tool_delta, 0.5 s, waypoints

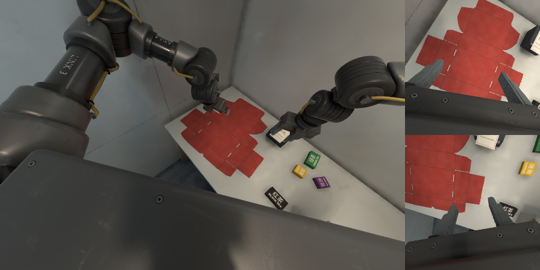R 327 474 280, -3 99 16, 92 8 -37, 60. L 65 487 440, 28 87 42, 83 0 -55, 110. Base. Camera 785, 0 86 51, 100 0 0

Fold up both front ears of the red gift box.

R482510627 L435501612
